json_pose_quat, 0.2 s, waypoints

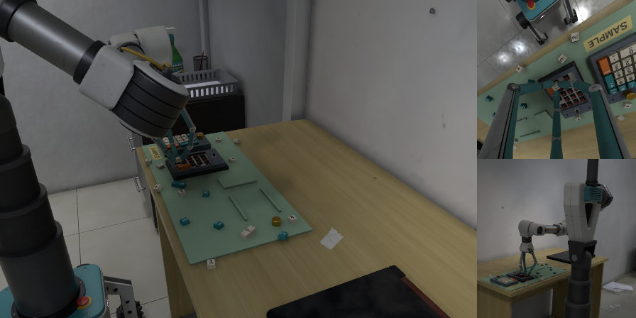R 406 -41 51, 7 -13 -99, 87 50 0, 12, tips 0 -14 199, 9 5 199, -12 7 199. Base. Camera 222 -959 528, 32 82 -47, 93 -37 -2
{"arm": {"position": [0.406, -0.041, 0.051], "rotation": [0.061, 0.498, 0.864, -0.038], "gripper": 0.012, "thumb": [0.000, -0.014, 0.199], "index": [0.009, 0.005, 0.199], "middle": [-0.012, 0.007, 0.199]}, "base": [0.000, 0.000, 0.000]}

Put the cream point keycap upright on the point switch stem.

{"arm": {"position": [0.407, -0.041, 0.046], "rotation": [0.084, 0.515, 0.852, -0.035], "gripper": 0.000, "thumb": [0.000, -0.010, 0.198], "index": [0.008, 0.003, 0.198], "middle": [-0.009, 0.003, 0.198]}}
